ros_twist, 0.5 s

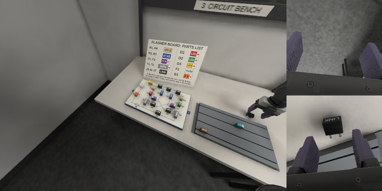R 189 -770 37, 0 0 -100, -92 -40 0, 55. L 526 452 264, 0 0 -100, 64 -77 0, 94. Base. Head -25 52. Camera 228 -32 553, 56 -26 -79, -42 -91 0

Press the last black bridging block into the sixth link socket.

right_twist: {linear: {x: 0.001, y: -0.002, z: -0.072}, angular: {x: 0.00, y: 0.00, z: -0.02}}
right_gripper: {position: 0.046}
left_twist: {linear: {x: 0.000, y: 0.000, z: 0.000}, angular: {x: 0.00, y: 0.00, z: 0.00}}
left_gripper: {position: 0.094}
cmd_vel: {linear: {x: 0.000, y: 0.000}, angular: {z: 0.000}}
head: {pan: 0.00, tilt: 0.00}
